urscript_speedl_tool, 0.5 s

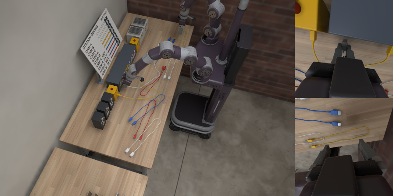R 290 1416 1560, 0 100 0, 29 0 96, 94. L -162 1491 1040, -33 94 10, 29 1 96, 17. Base. Camera 1551, 0 85 53, 100 0 0

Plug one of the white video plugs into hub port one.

speedl(in_tool([-0.001, 0.000, 0.000, 0.00, 0.00, 0.00]), a=5) # right
rq_move(0) # right
speedl(in_tool([0.023, 0.000, 0.008, 0.00, 0.01, 0.00]), a=5) # left
rq_move(255) # left
set_base([0.000, 0.000, 0.000])
